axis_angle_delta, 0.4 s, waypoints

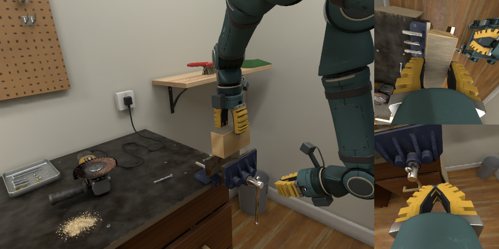R 502 -67 840, 87 0 -49, 0 -100 0, 0. L 642 -20 995, 0 -2 -100, -100 0 0, 42. Camera 242 464 1225, 73 -60 -32, -65 -75 -9

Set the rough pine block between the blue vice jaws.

right position: 1.4 0.1 -1.5; rotation: 0.04 -1.00 0.00 9.9
left position: 0.0 0.0 -3.5; rotation: -0.04 0.02 1.00 0.1; gripper: 3.2
